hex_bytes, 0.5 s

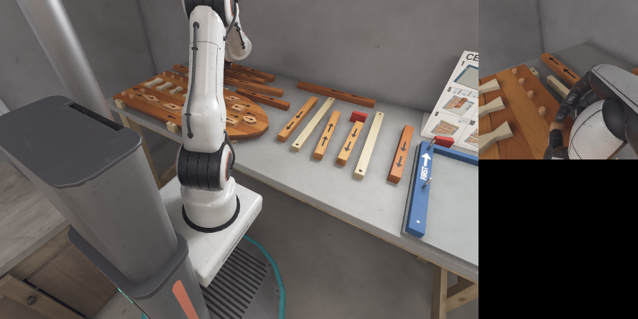R -189 488 1050, -58 81 -6, -11 -1 99, 6, tips 24 46 155, 25 82 157, 9 64 89, -14 61 80, -31 60 73. Base. Camera 1409, -1 69 73, 100 1 0

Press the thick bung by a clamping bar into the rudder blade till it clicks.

7C980484F7FD83D7FAFFF800800800800800800800800800800800800800800800800800800
